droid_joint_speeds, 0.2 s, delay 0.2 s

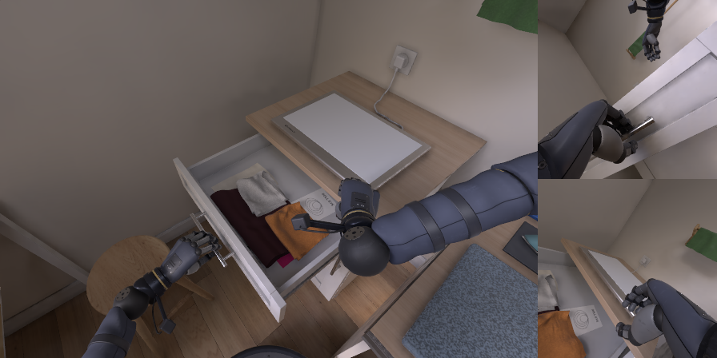R joints 90 38 -128 134 8 -100 130, 472 -172 873, 44 -7 -90, 85 -28 44, 28, tips 15 26 125, 21 68 125, 4 68 125, -13 69 122, -28 71 110. L joints -17 16 -1 90 122 -45 -114, 432 149 705, 56 -55 -61, -44 43 -79, 13, tips 15 -31 125, 21 -59 126, 4 -60 126, -13 -63 122, -27 -65 110. Torso joints 660. Base. Head 0 50. Camera 127 0 1367, 64 0 -76, 0 -100 0

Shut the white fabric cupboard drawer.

[0.00, 0.00, 0.00, 0.00, 0.00, 0.00, 0.00, 0.71, 0.000, 0.000, 0.000, 0.000, 0.000, 0.000, 0.000, 0.000, 0.000, 0.000, 0.000, 0.000, 0.000, 0.000, 0.000, 0.01, -0.01, -0.01, -0.01, -0.01, 0.00, 0.00, 0.98, 0.000, -0.014, 0.000, 0.001, -0.006, -0.002, 0.000, -0.013, 0.000, 0.000, 0.000, 0.000, 0.000, 0.011, -0.001, 0.000, 0.000, 0.000, 0.00, 0.00, 0.00]
